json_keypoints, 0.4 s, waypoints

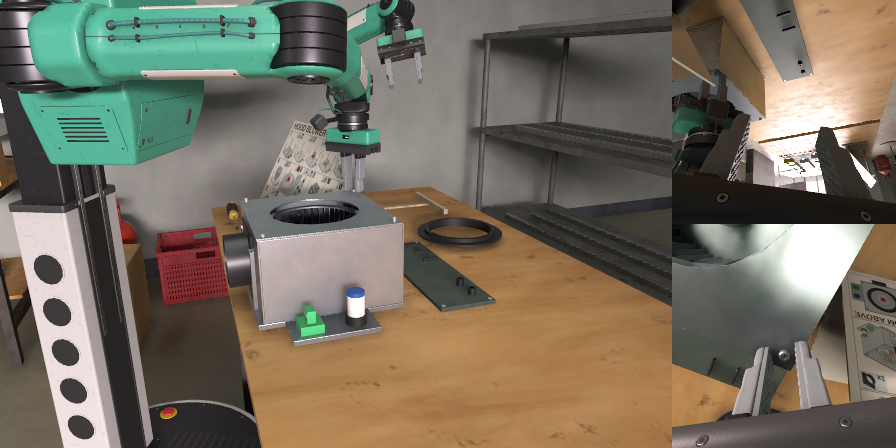R 479 128 176, 0 -1 -100, -88 48 -1, 19. L 578 327 384, 15 -60 -79, 98 0 18, 56. Base. Camera 637 -953 439, -17 94 -30, 98 17 -3
{"right": {"points": [479.0, 129.1, 295.9, 496.4, 118.3, 176.0, 461.9, 137.3, 175.7]}, "left": {"points": [560.6, 398.5, 478.7, 615.3, 326.8, 391.0, 541.0, 326.6, 377.3]}, "base": [0.0, 0.0, 0.000]}

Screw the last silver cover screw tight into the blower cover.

{"right": {"points": [478.6, 128.9, 295.9, 489.5, 121.6, 176.0, 468.0, 133.4, 175.8]}, "left": {"points": [560.7, 398.5, 478.7, 615.4, 326.9, 390.9, 541.0, 326.7, 377.3]}}
